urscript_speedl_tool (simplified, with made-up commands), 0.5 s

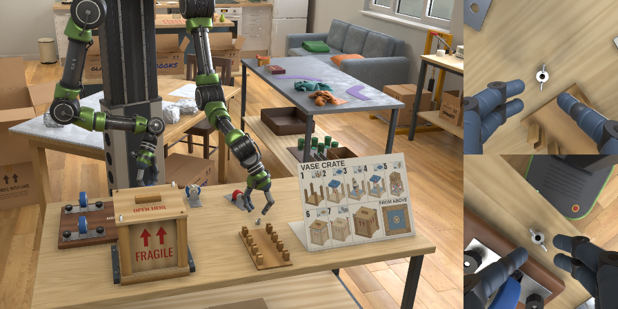R -323 895 1729, 0 100 0, 46 0 89, 27, tips 0 -22 145, 12 21 147, -12 21 146. L 109 884 1531, -1 100 0, 87 1 -49, 35, tips 0 26 146, 12 -26 147, -12 -26 146. Base. Camera 952, 1 40 92, 100 -2 0

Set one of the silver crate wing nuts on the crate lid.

right: speedl(in_tool([0.000, 0.000, 0.008, 0.01, 0.00, -0.01]), a=5)
right: rq_move(201)
right: set_thumb([0.000, 0.000, 0.000])
right: set_index([0.000, 0.000, 0.000])
right: set_middle([0.000, 0.000, 0.000])
left: speedl(in_tool([0.005, 0.002, 0.004, 0.00, -0.01, -0.01]), a=5)
left: rq_move(185)
left: set_thumb([0.000, 0.000, 0.000])
left: set_index([0.000, 0.000, 0.000])
left: set_middle([0.000, 0.000, 0.000])
set_base([0.000, 0.000, 0.000])
